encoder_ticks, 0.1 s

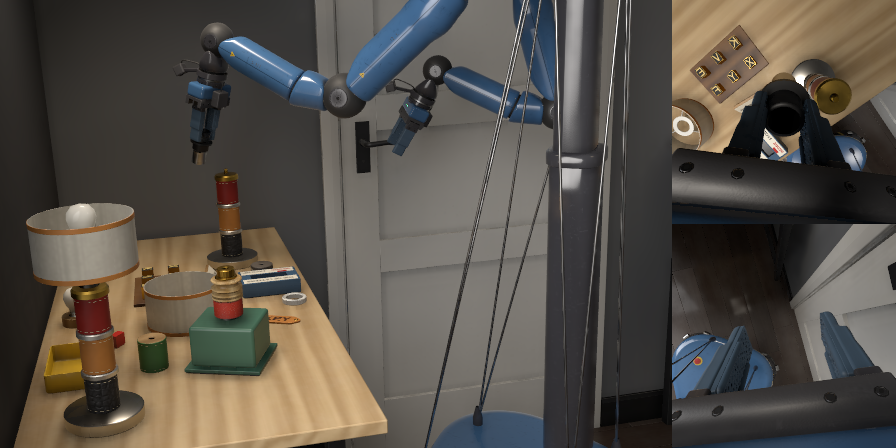R joints -10 -24 140 0 -86 157, 373 -166 244, 49 9 -87, 49 -85 19, 68. L joints 6 40 80 1 -104 162, 691 268 336, 26 0 -96, -22 -97 -6, 34. Torso joints 816. Base. Camera -424 1991 659, 40 -88 -26, -91 -40 -4
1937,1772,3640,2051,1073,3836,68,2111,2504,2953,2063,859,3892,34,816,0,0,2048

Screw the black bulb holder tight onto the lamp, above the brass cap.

1931,1775,3638,2047,1070,3841,68,2114,2505,2948,2065,862,3890,24,816,-18,-22,2048
